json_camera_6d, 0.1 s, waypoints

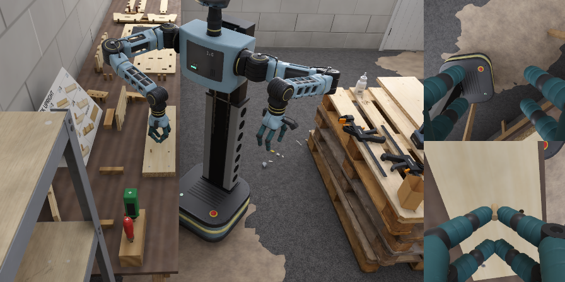R -232 -15 1554, -5 75 66, 99 12 -6, 3, tips 19 -9 131, 19 10 131, -19 6 130, -19 -6 130. L 217 -1 1295, -5 76 64, -68 45 -58, 54, tips 19 35 131, 19 -35 131, -19 -35 131, -19 35 131. Base. Camera 1105, 5 -76 -65
{"right": {"position": [-0.232, -0.015, 1.554], "rotation": [0.120, -0.648, 0.752, 0.991, 0.119, -0.056], "gripper": 0.003, "thumb": [0.019, -0.009, 0.131], "index": [0.019, 0.010, 0.131], "middle": [-0.019, 0.006, 0.130], "ring": [-0.019, -0.006, 0.130]}, "left": {"position": [0.217, -0.001, 1.295], "rotation": [0.728, 0.468, -0.501, -0.684, 0.446, -0.577], "gripper": 0.054, "thumb": [0.019, 0.035, 0.131], "index": [0.019, -0.035, 0.131], "middle": [-0.019, -0.035, 0.131], "ring": [-0.019, 0.035, 0.131]}, "base": [0.000, 0.000, 0.000]}

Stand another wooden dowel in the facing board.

{"right": {"position": [-0.208, 0.015, 1.548], "rotation": [0.121, -0.639, 0.760, 0.991, 0.115, -0.060], "gripper": 0.000, "thumb": [0.019, -0.002, 0.128], "index": [0.019, -0.002, 0.126], "middle": [-0.019, -0.003, 0.126], "ring": [-0.019, 0.002, 0.126]}, "left": {"position": [0.217, -0.001, 1.295], "rotation": [0.729, 0.462, -0.506, -0.683, 0.443, -0.581], "gripper": 0.055, "thumb": [0.019, 0.035, 0.132], "index": [0.019, -0.035, 0.131], "middle": [-0.019, -0.036, 0.132], "ring": [-0.019, 0.036, 0.131]}, "base": [-0.001, -0.001, 0.000]}
